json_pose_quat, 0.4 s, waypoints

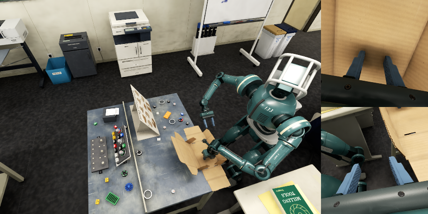R 306 -179 801, 1 85 -53, 100 -1 1, 59. L 455 75 775, 0 -8 -100, -100 1 0, 39. Base. Camera 985 564 2009, -20 -65 -73, -96 28 1
{"right": {"position": [0.306, -0.179, 0.801], "rotation": [0.338, -0.620, -0.618, -0.345], "gripper": 0.059}, "left": {"position": [0.455, 0.075, 0.775], "rotation": [0.028, 0.703, -0.710, 0.028], "gripper": 0.039}, "base": [0.000, 0.000, 0.000]}

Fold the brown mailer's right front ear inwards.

{"right": {"position": [0.320, -0.140, 0.798], "rotation": [0.348, -0.615, -0.614, -0.352], "gripper": 0.079}, "left": {"position": [0.454, 0.076, 0.762], "rotation": [0.033, 0.703, -0.710, 0.028], "gripper": 0.040}}
